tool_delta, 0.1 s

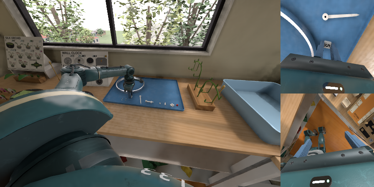R 447 88 -81, 0 100 0, 71 0 -71, 110. L -75 473 577, 0 100 0, -23 0 -97, 21. Base. Head 45 38. Camera 492, 0 62 79, 100 0 0

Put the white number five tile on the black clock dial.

L499501475500500498489 B500500500
